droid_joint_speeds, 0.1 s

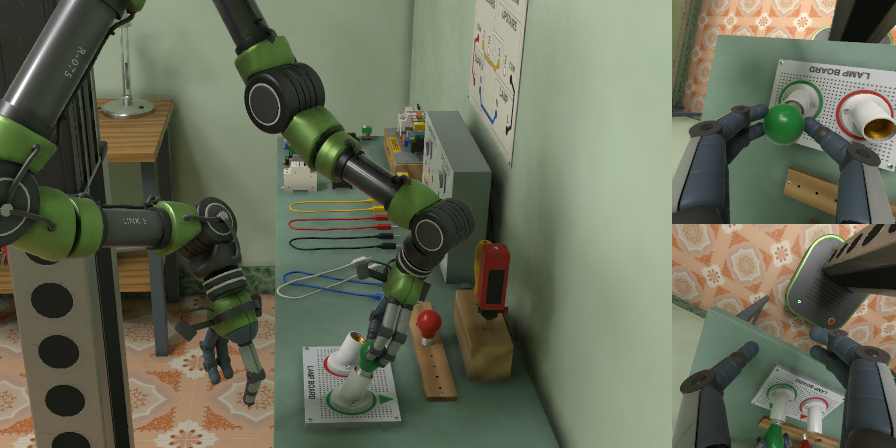R joints -42 -49 120 -40 -81 -72, 160 -243 115, 0 0 -100, -57 82 0, 56, tips 0 -37 145, 12 36 146, -12 36 147. L joints -43 30 44 -1 -106 -52, 376 -147 104, -39 -31 -87, -12 95 -28, 37, tips 0 28 145, 12 -25 146, -12 -26 145. Torso joints 816. Base. Camera 226 -1395 906, 6 91 -42, 100 -6 1

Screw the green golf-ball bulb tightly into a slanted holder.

[-0.02, 0.00, 0.00, 0.00, -0.01, 0.01, 0.55, 0.000, 0.000, 0.000, 0.000, 0.000, 0.000, 0.000, 0.000, 0.000, 0.01, -0.01, 0.03, -0.10, 0.73, -1.88, 0.82, 0.000, 0.000, 0.000, 0.000, 0.000, 0.000, 0.000, 0.000, 0.000, 0.000, 0.000, 0.000, 0.00]
